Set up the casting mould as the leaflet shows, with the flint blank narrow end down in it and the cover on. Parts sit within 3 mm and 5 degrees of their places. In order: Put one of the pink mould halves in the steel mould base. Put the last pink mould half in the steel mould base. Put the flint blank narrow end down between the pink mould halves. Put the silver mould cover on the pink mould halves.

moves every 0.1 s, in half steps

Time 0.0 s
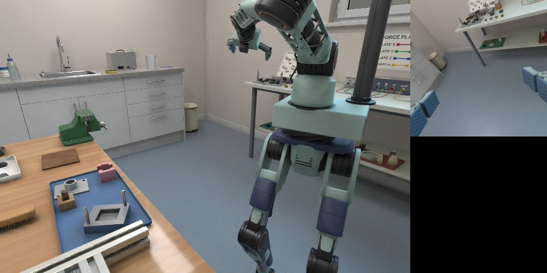C521 R552516538524544586591520464138e543483390

R500500500500500500460
R491504497500498500460
R476508490500492500460
R454514478501486497460
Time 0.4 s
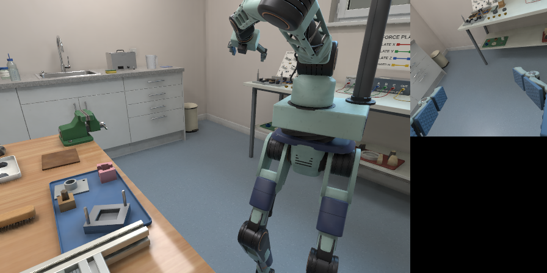C521 R548517536521544587593519468109e545483389

R431522467499480496460
R412528461499474496460e542516466
R405532456499470496460e544512472
R402532456499470496461e540504477
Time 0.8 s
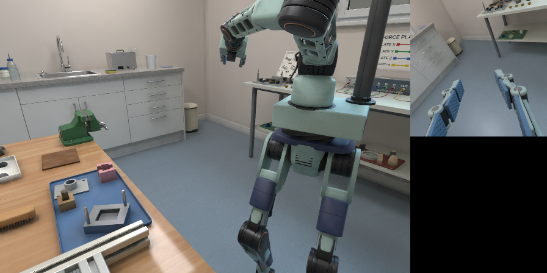C521 R529524527506543590598516486051e553488382

R402530456499470496500e536496485
R403532457498470497500e528492491
R402532456498468497500e523488494
R400532457498468497500
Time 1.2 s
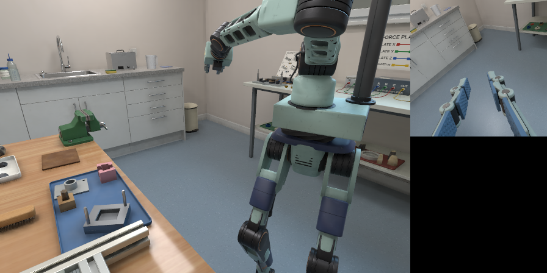C521 R508531518487543589599512508034e559488379

R402532456498468497500
R401532454499468496500
R402532453499468496500
R405534453498468497500
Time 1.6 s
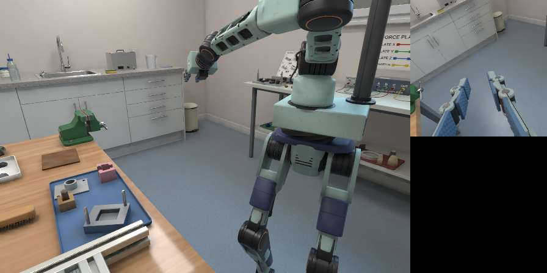C521 R487538507469544584595509531034e559485380

R404536452498466497500
R407536450499464496500
R408538447499462496500
R412540449498460494500
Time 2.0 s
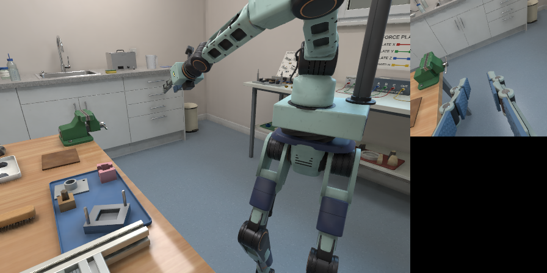C521 R467546496450546573584506554034e556479384

R416540448498460494500
R421542448498460494500e464446556
R425542447499460496500e458450563
R432540450499460496500
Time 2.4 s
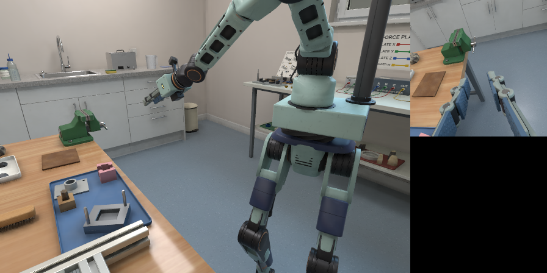C521 R450556485433548557566502575034e548470395

R437540451498460494500
R439542450498460494500
R446540452498460494500
R450542452498460494500
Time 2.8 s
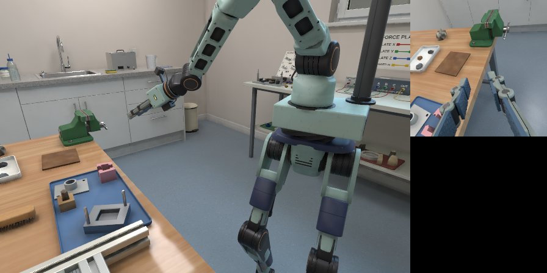C521 R437564474422551536541500591034e538465407

R454542451498460494500e455490565
R457542452500460493500e456496564
R459542455500460493500
R459542455498462494500
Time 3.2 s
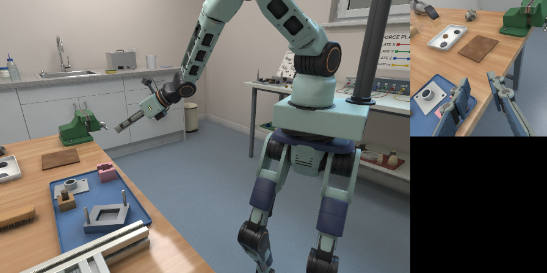C521 R428573463417555513514499599034e529466418

R459542455498462494500
R459544455500460493500
R461544457500460493500
R462544456500460493500
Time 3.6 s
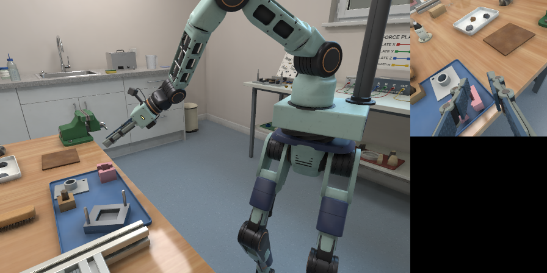C521 R419582453419558489486499599034e520471428

R461544454500460493500
R467538462500466493500
R476530473499474496500
R488518486501484497500e484518526
